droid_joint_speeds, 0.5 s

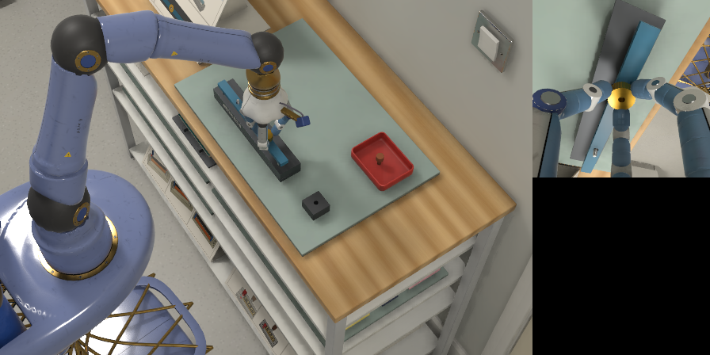R joints -21 20 -39 105 14 60 172, 477 -78 941, 0 0 -100, -97 26 0, 22, tips 0 -19 146, 17 9 146, -16 9 146. Torso joints 456. Base. Camera -114 -894 2412, 31 43 -85, 79 -62 -3

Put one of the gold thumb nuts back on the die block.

[0.12, -0.03, 0.16, 0.00, -0.08, -0.01, -1.34, 0.80, 0.000, -0.014, 0.003, 0.013, 0.010, 0.002, -0.011, 0.008, 0.002, 0.001, 0.000, 0.000, 0.000]
